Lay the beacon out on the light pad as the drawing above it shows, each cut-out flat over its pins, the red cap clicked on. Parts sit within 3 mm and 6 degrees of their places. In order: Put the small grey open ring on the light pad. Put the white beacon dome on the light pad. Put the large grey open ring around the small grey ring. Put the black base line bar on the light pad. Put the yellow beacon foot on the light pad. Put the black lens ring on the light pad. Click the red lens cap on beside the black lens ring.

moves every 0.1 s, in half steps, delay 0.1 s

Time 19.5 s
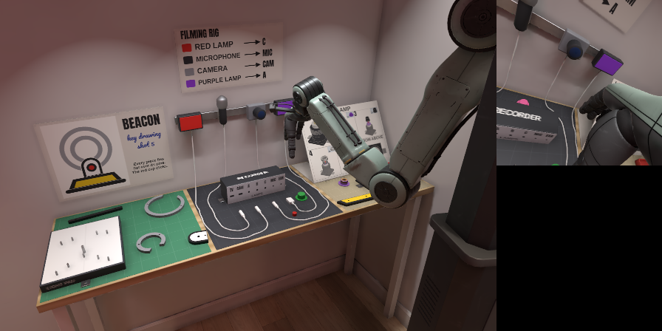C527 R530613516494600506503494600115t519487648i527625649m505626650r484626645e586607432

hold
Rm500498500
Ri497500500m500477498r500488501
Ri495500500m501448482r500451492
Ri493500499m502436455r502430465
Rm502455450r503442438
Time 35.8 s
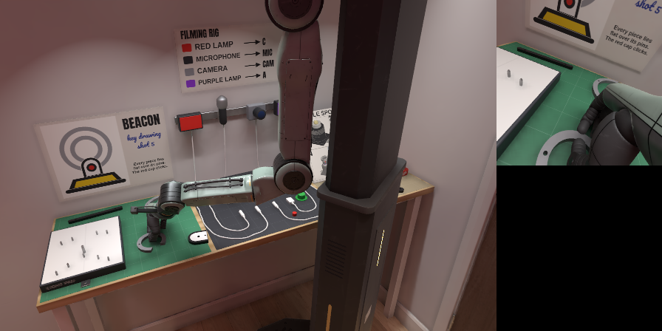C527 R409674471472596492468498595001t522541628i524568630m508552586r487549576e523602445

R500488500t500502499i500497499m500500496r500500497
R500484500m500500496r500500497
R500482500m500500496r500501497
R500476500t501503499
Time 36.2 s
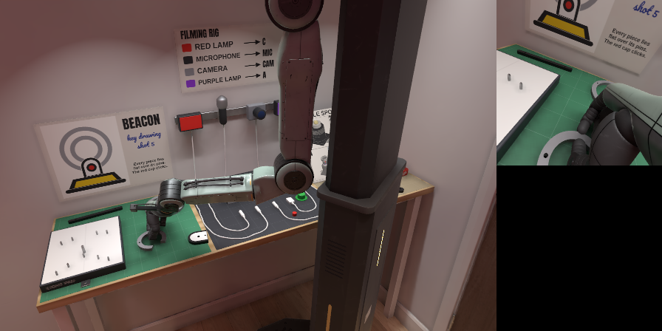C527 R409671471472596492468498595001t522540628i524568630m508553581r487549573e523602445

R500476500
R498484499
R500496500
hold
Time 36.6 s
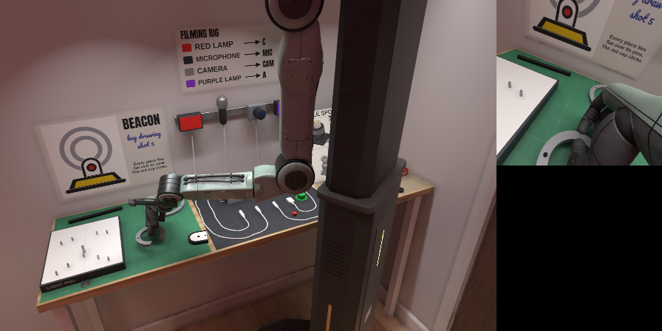C527 R409667471472596492468498595001t522540628i524568630m508553579r486550571e524602445

hold
R484484497501504503500
R466470495503508503500
R440470491504514506500r500501500
R417478490504520506500
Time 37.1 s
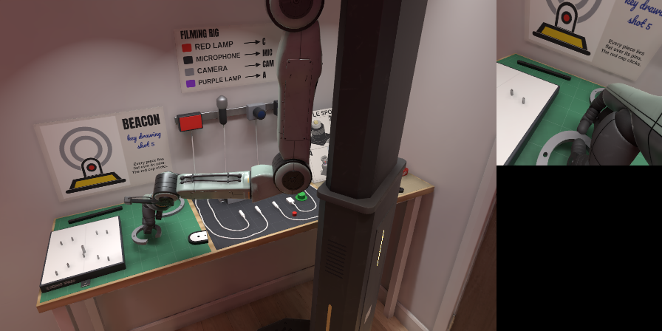C527 R405664470470595494470496595001t522540628i524568630m508553579r486550571e521602445

R406482493503524505500
R401482495501524504500t501504499m500501500r500500499
R404482497498522499500i501496498m500501499
R408482498495522496500t501505498i501495498m500501498r500501498
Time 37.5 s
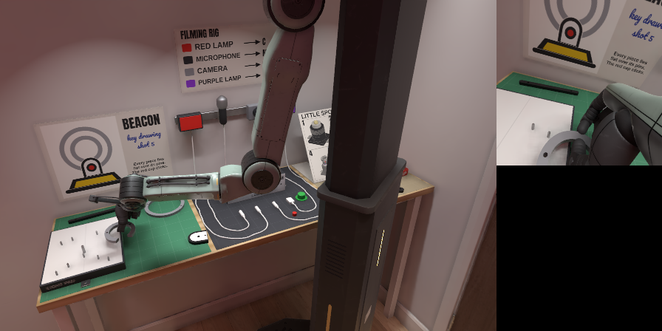C527 R382659469466594502489494599001t522540628i524568630m508553579r486551571e491598443

R415488502493520496500t501506498i501494498r500501498
R423496503491516495500t501507497i501494497m500500498r500501498
R438504503493512496500
R459516504495508496500
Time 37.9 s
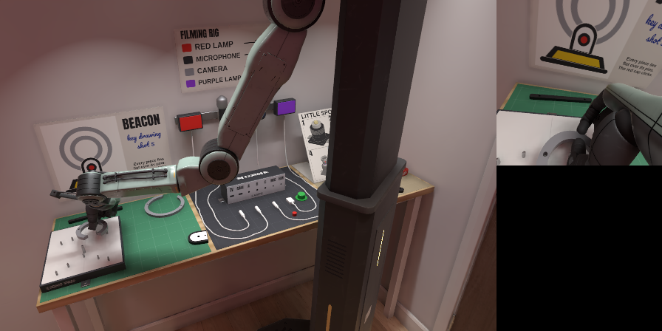C527 R364658469469595502504499600001t522541628i524568631m508554577r486552568e467587442

R480522502
R494512500
R500502500
Rt501505498i501495497r500500499
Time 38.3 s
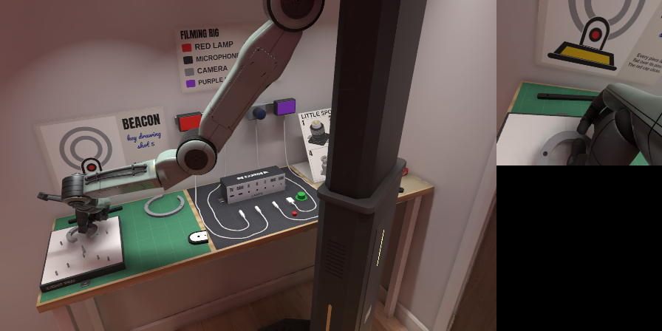C527 R360661469471596501506501600001t522541628i524568631m508554576r486552568e462584442

Rt501503499i501497498
Rt500502499m500500501r500499501
R502504501504500501500m500500502r500499502
R503506499508500501500i500497499r500499503
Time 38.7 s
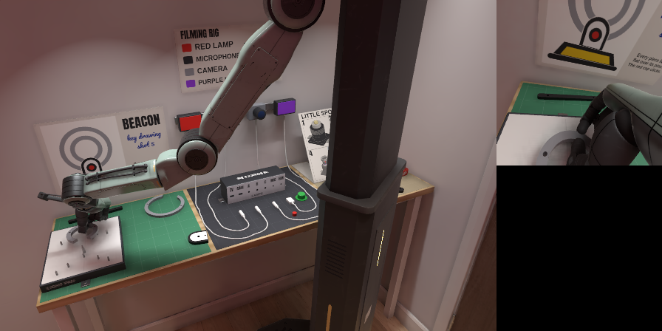C527 R360661469471596501506501600001t523541629i525568631m508554576r486551567e462584442

R501508498m500500502
R498508499
R500508500
R500508500
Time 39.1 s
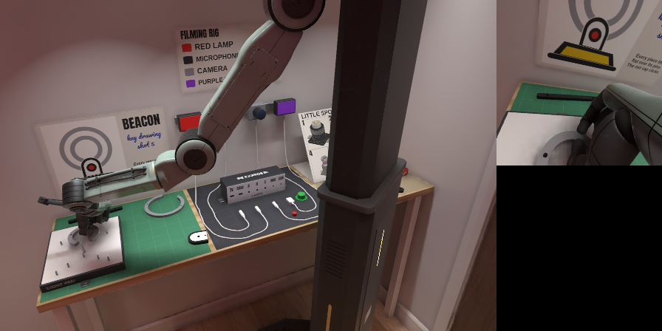C527 R360663469470595505506497600001t522540629i524568631m508553579r486550570e461583441

R500508500
R502508501
hold
hold
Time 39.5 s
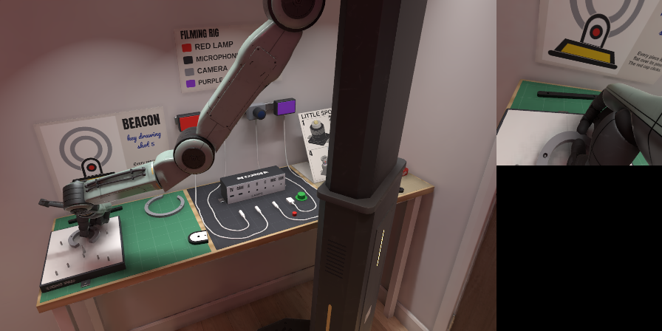C527 R361665469470595505506497600001t522540629i524568631m508554579r486550570e460583441

hold
R500506500
R500512500i501498499
Rt500501500i500499500
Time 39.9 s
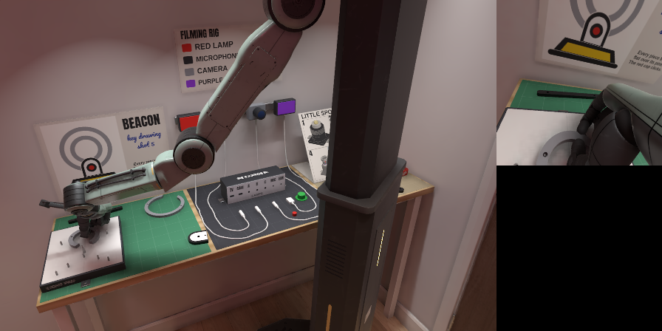C527 R361666469470595505506497600001t522540629i524568631m508554579r486550570e460583441

Rt500499500i500501500
hold
Rt500499500
R500500500t500499500i500501500
Rt500496500i499503500
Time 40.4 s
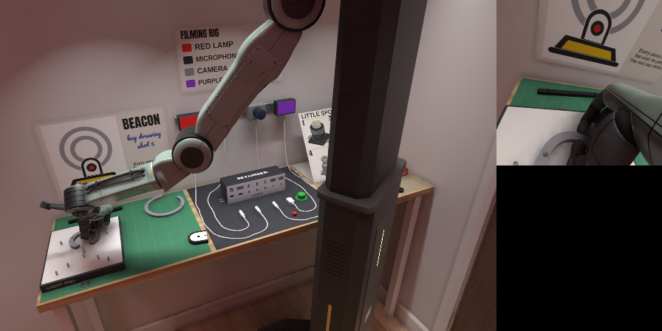C527 R361667469470595505506497600003t522539629i525569631m508554579r486550570e460582441

Ri499503500
hold
Ri500501500
R500498500i500501500m500500501r500500501
R500492500t500501500i500502500m500499504r500499504
